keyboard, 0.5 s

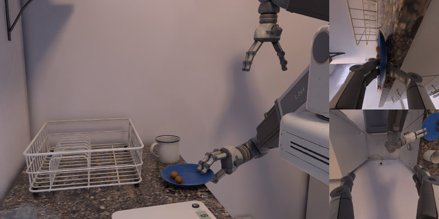R 356 43 1093, 0 100 0, -98 0 -22, 126, tips 0 -75 146, 12 74 147, -12 74 147. L 121 359 899, -83 17 -52, 14 99 9, 0, tips 0 10 145, 12 -5 145, -12 -5 146. Camera 372, 0 18 98, 100 0 0

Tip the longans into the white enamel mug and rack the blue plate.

R> a1 L> a1 r9 k5 j7 thumb 0 8 6 index 0 -3 1 middle 0 -4 2
